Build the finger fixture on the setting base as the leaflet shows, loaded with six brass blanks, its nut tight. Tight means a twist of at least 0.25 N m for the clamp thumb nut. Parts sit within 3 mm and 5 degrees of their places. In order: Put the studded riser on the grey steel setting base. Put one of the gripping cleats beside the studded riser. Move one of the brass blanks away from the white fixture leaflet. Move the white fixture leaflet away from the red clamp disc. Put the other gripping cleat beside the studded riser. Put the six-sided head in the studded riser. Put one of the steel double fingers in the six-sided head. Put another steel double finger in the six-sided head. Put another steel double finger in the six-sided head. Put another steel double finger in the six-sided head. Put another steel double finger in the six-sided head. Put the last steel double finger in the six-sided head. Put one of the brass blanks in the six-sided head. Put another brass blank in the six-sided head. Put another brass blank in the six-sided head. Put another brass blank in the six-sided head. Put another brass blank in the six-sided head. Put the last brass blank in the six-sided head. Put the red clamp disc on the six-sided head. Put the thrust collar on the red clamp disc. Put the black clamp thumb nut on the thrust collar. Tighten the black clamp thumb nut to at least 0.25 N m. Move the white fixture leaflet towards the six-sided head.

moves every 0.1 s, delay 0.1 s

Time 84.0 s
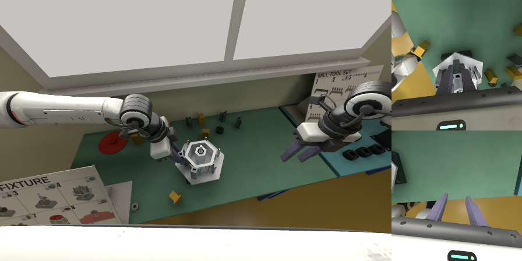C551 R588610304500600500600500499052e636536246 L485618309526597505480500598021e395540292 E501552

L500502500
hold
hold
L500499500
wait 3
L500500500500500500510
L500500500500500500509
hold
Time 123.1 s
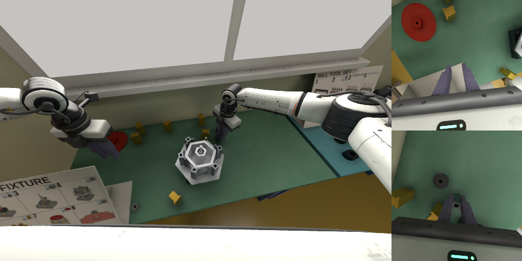C551 R534638350500600500554500416021e585548299 L423610307500600500600500498031e369531257 E501552

R486458490500486500500
R480452487500481501500
R477451485500479501500
R475451484500478500500
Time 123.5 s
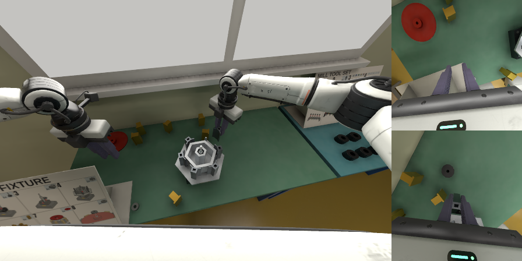C551 R527620345499600501572501430021e586538300 L423610307500600500600500498031e369531257 E501552

R474453482500477500500
R476463481500478500500
R480476481499482499500
R484490483499487499500
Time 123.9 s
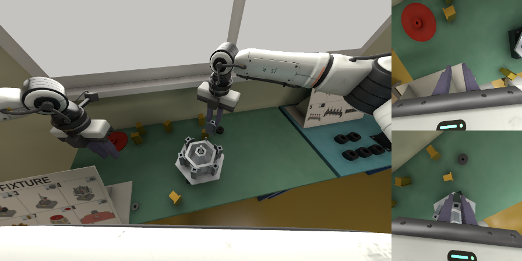C551 R516602338499600502591501458021e582531302 L423610307500600500600500498031e369531257 E501552

R490500487499491500500
R495503493
R499501498499499500500
hold
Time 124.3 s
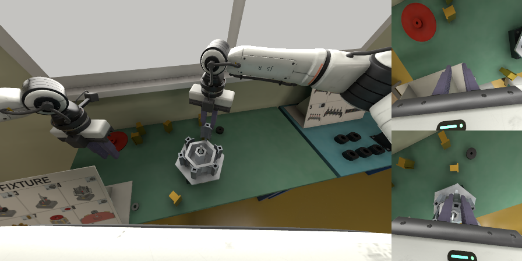C551 R513602333500600500595500468021e581531302 L423610307500600500600500498031e369531257 E501552

R500499500500500500500
R500500500
R500502500
R500505500
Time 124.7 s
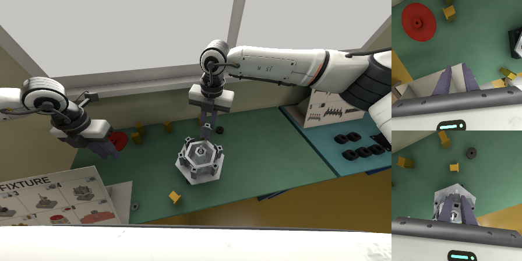C551 R513602333500600500595500468021e581531302 L423610307500600500600500498031e369531257 E501552

R500506501
R500507500
R500508499
R500510500
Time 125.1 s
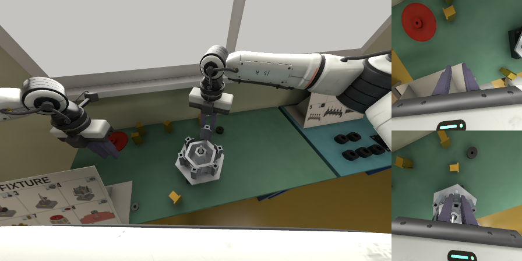C551 R513606333500600500595500468021e581533302 L423610307500600500600500498031e369531257 E501552

R500514500
R500518500
R500520500
R500519500
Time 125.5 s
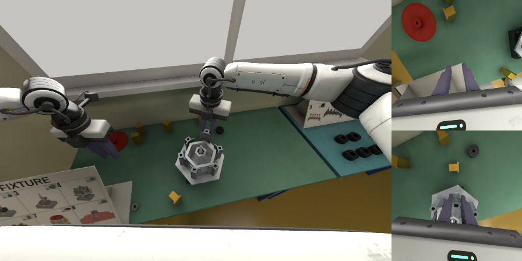C551 R513614333500600500595500468021e580537302 L423610307500600500600500498031e369531257 E501552

R500515500
R500511499
R500507500
R500505500
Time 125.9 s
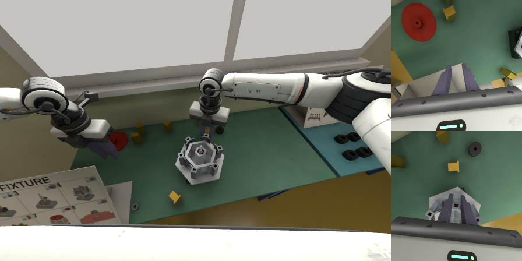C551 R513619333500600500595500468021e580540302 L423610307500600500600500498031e369531257 E501552

hold
hold
R500502500500500500510
R500502500500500500509
hold
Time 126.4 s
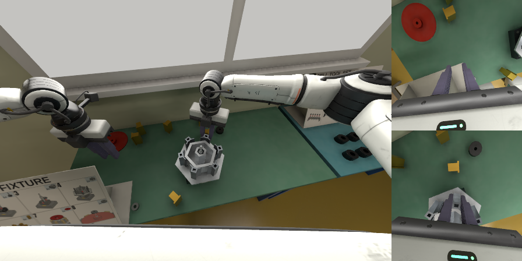C551 R513620333500600500595500468021e580540302 L423610307500600500600500498031e369531258 E501552

R500501500
R500498500
R500492500
R500485500
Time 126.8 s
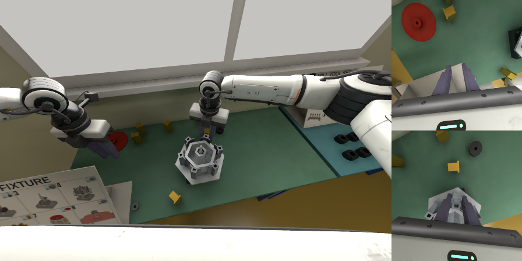C551 R513619333500600500595500468030e580539302 L423610307500600500600500498031e369531257 E501552

R500479500
R500477501501499500512e502485500
R502485507502497500500
R503497517505494500500
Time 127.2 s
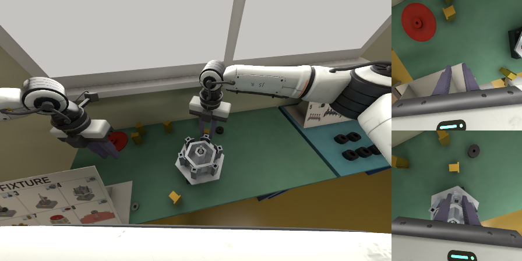C551 R513611334500600501595500470030e581535302 L423610307500600500600500498031e369531258 E501552

R502506530509490501500
R499511540512485502500
R497515547515483502500
R495518551517482501500
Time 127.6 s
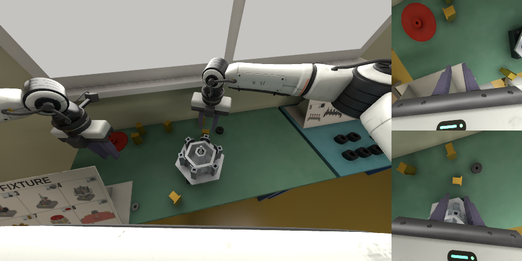C551 R513614348497599515599505487042e581537302 L423610307500600500600500498031e369531258 E501552

R494519552518481500500
R493518552518482499500
R493517547517484499500
R494516540514487499500
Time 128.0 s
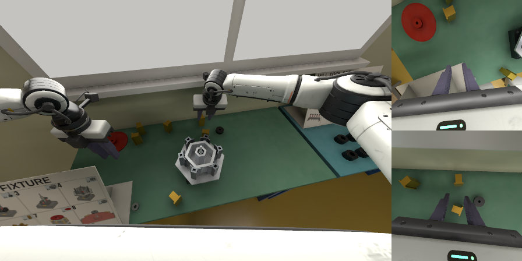C551 R510622371490592538599504516042e576543303 L423610307500600500600500498031e369531257 E501552

R496514528510491499500
R497510517506495499500
R498505508
hold
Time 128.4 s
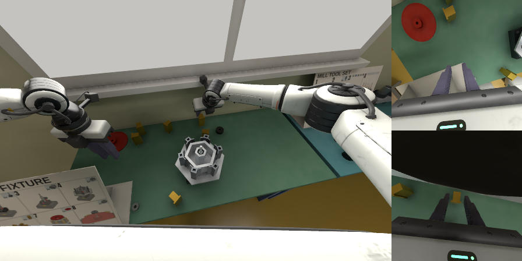C551 R509628381486587547596500528042e573547303 L423610307500600500600500498031e369531257 E501552

R500501500
R500501500501500500500
hold
hold
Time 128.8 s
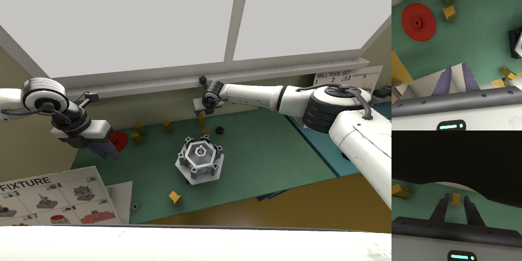C551 R509628382486587548596500528042e573547303 L423610307500600500600500498031e369531257 E501552

R499506503
R498513507499501500500
R497519511
R496522514
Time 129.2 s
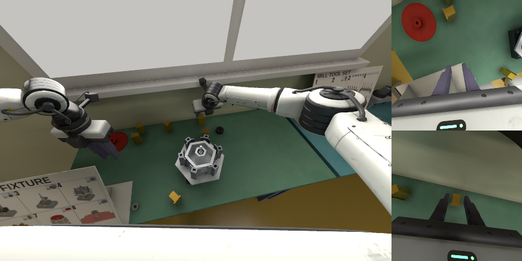C551 R508632384487587547596500527042e568551303 L423610307500600500600500498031e369531257 E501552

R496521511
R497515508501500500460
R499507504501500500460
R500502501500500500460
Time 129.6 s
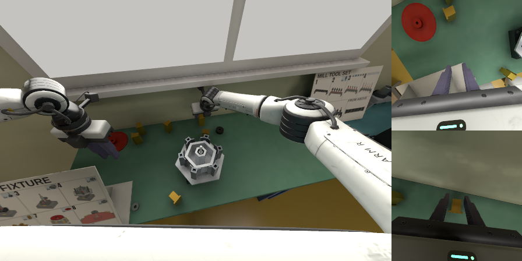C551 R507640388487587548596500527042e561555302 L423610307500600500600500498031e369531257 E501552

hold
R500499500500500500471
hold
hold
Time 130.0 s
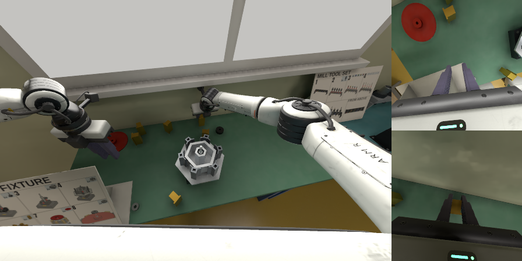C551 R507640388487587548596500527024e561555302 L423610307500600500600500498031e369531257 E501552

R500493499
R499485495
R498472486501501501500
R496463474
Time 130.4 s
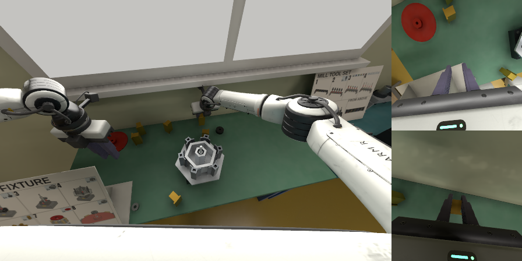C551 R507634385487587548596500526024e567551302 L423610307500600500600500498031e369531257 E501552

R494458465500501500500
R492457458499502500500
R491458455499503501500
R491459455
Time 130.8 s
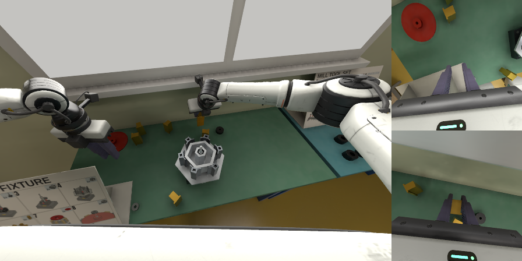C551 R504616368488586549597501524024e578539303 L423610307500600500600500498031e369531257 E501552

R491460454500502500500
R492461453500503500500
R494467454
R497476459499502500500
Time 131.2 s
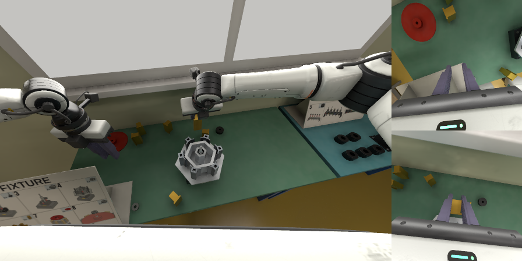C551 R501601347489586549598501521024e582530302 L423610307500600500600500498031e369531257 E501552

R499488470
R500497480499501499500
R501500490
hold
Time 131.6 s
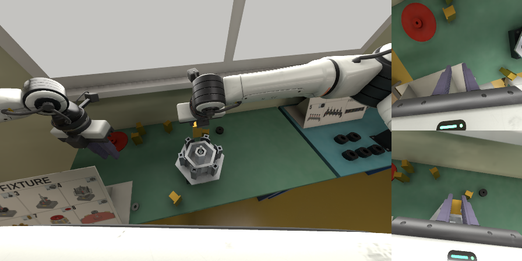C551 R501599338490587549598500519024e581528302 L423610307500600500600500498031e369531257 E501552

hold
R500501499501499500500
R501504498
R501506498
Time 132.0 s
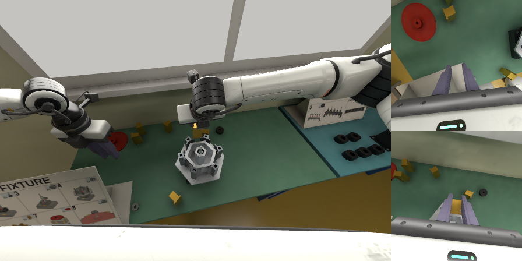C551 R501600338490586549598500520024e582529302 L423610307500600500600500498031e369531257 E501552

R500505500
R499507500
R500509499
R500516499
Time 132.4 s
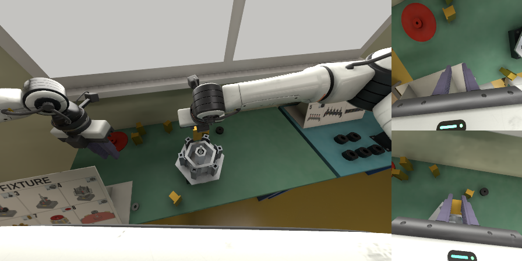C551 R501604338490586549598500520024e582531302 L423610307500600500600500498031e369531257 E501552

R500522500
R500525500
R500523499
R500517499
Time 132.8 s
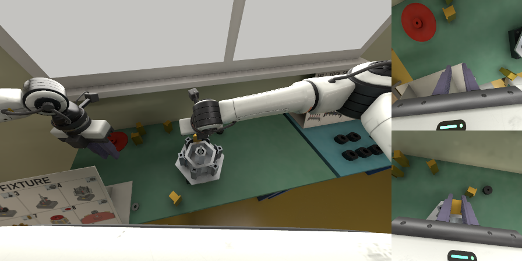C551 R501615338490586550598500520024e580537302 L423610307500600500600500498031e369531257 E501552

R500512499
R500507499
R500504499
hold
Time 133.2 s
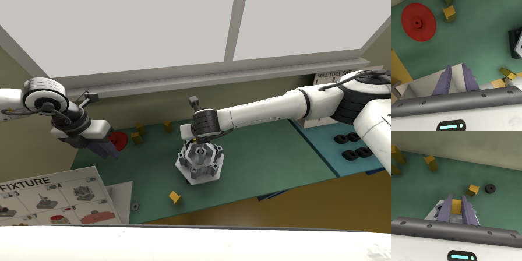C551 R501619338490586549598500520024e580539302 L423610307500600500600500498031e369531257 E501552

hold
R500502500500500500510 L500502507501499500523
R500502500500500500507 L500504516502497500500
L501507529503494501500
